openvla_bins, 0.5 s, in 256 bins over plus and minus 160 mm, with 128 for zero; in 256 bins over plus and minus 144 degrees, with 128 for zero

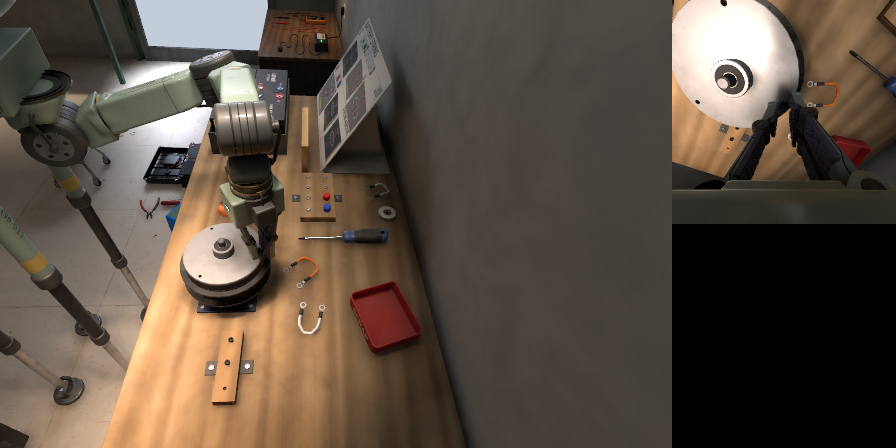R -137 42 658, -7 68 73, 83 -37 42, 14. Camera 636, 7 -68 -73

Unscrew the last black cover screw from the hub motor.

130 125 131 131 94 91 15
